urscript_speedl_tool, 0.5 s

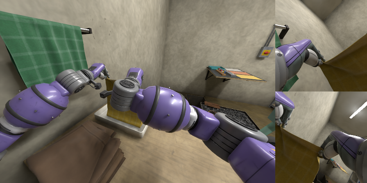R -9 160 442, 16 62 77, 12 -78 61, 0, tips 14 46 121, 17 55 125, 3 52 124, -13 49 122. L -177 153 521, 15 63 76, -13 78 -62, 0, tips 9 -45 123, 21 -45 124, 2 -53 128, -12 -47 122. Base. Head 7 26. Camera 444, 0 43 90, 100 0 0

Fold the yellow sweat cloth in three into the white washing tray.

speedl(in_tool([-0.014, 0.001, 0.075, 0.06, -0.02, 0.02]), a=5) # right
rq_move(255) # right
set_thumb([0.000, 0.000, 0.000]) # right
set_index([0.000, 0.000, 0.000]) # right
set_middle([0.000, 0.000, 0.000]) # right
set_ring([0.000, 0.000, 0.000]) # right
speedl(in_tool([0.015, -0.002, 0.075, -0.05, 0.02, 0.01]), a=5) # left
rq_move(255) # left
set_thumb([0.000, 0.000, 0.000]) # left
set_index([0.000, 0.000, 0.000]) # left
set_middle([0.000, 0.000, 0.000]) # left
set_ring([0.000, 0.000, 0.000]) # left
set_base([0.000, 0.000, 0.000])
set_head([0.00, 0.00])
